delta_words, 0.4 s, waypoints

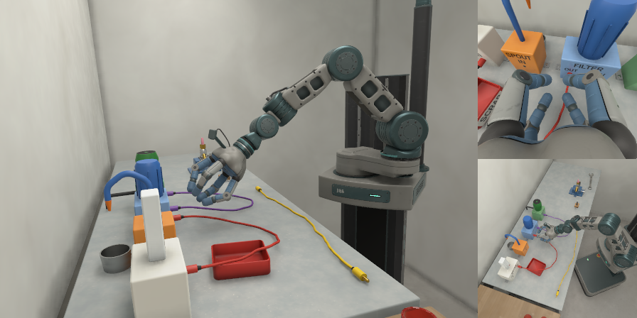R -122 284 896, -71 60 -36, 6 56 82, 36, tips 0 -27 158, 27 0 158, 0 27 158, -28 0 157. Base. Camera 391, -1 21 98, 100 6 0

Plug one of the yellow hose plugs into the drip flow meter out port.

R right 118 up 7 near 89 tipaway 2 ccw 29 tipright 3 open 1t500500500i500500500m500500500r500500500 B500500500
